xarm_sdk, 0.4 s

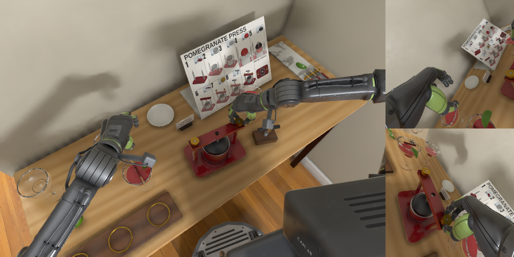R 472 -102 187, 1 0 -100, 71 70 1, 17, tips 16 29 124, 27 64 125, 4 58 123, -10 43 56, -22 42 51. L 471 260 307, 30 -10 -95, -89 32 -31, 44, tips 15 -18 124, 24 -77 125, 7 -76 125, -10 -41 66, -21 -40 59. Base. Camera 96 190 915, 48 -15 -87, -33 -94 -2
right.set_servo_cartesian([471.8, -101.6, 187.3, 179.2, 0.4, 134.6])
right.set_gripper_position(155)
right.move_thumb(15.6, 28.8, 123.7)
right.move_index(27.2, 64.3, 125.4)
right.move_middle(3.9, 58.2, 123.2)
right.move_ring(-10.5, 42.6, 56.0)
right.move_little(-22.0, 41.9, 50.9)
left.set_servo_cartesian([471.1, 259.9, 307.0, -161.8, 0.2, -109.5])
left.set_gripper_position(388)
left.move_thumb(15.0, -17.7, 124.2)
left.move_index(24.1, -76.5, 125.1)
left.move_middle(6.7, -76.5, 124.9)
left.move_ring(-9.9, -40.5, 66.0)
left.move_little(-21.1, -39.5, 59.5)
base.move(0.0, 0.0, 0.0)

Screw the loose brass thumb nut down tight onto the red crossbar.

right.set_servo_cartesian([470.1, -99.8, 187.3, 179.3, 0.3, 131.3])
right.set_gripper_position(26)
right.move_thumb(24.7, 71.1, 101.8)
right.move_index(20.6, 40.8, 115.8)
right.move_middle(4.7, 43.8, 116.5)
right.move_ring(-10.7, 42.9, 55.8)
right.move_little(-21.5, 41.9, 50.8)
left.set_servo_cartesian([470.4, 260.8, 307.3, -161.7, 0.2, -109.5])
left.move_thumb(15.1, -17.7, 124.3)
left.move_index(24.1, -76.6, 125.1)
left.move_ring(-9.9, -40.4, 65.6)
left.move_little(-20.8, -39.6, 59.5)
base.move(-0.1, 0.1, 0.0)
